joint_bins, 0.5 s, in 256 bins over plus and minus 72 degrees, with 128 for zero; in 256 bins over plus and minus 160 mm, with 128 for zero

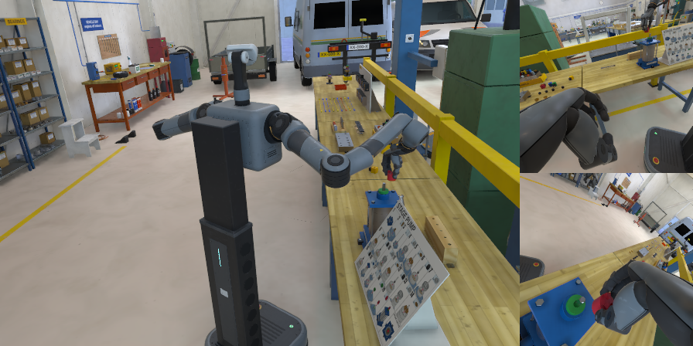R joints -38 64 50 111 111 -90 -62, 324 -522 318, 1 0 -100, 53 85 0, 24, tips 17 26 123, 25 67 124, 6 67 125, -14 43 56. L joints -33 68 33 119 118 -84 -33, 331 380 284, -33 -28 -90, -64 77 0, 10, tips 18 -28 108, 26 -65 109, 6 -44 74, -13 -40 67. Torso joints 804. Base. Camera -1047 -1080 933, 68 63 -38, 66 -75 -7

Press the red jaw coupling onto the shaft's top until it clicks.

120 120 134 139 127 128 129 24 128 128 128 128 128 128 128 128 128 128 128 128 128 128 128 128 128 128 128 27 128 128 128 128 128 128 128 128 128 128 128 128 128 128 128 128
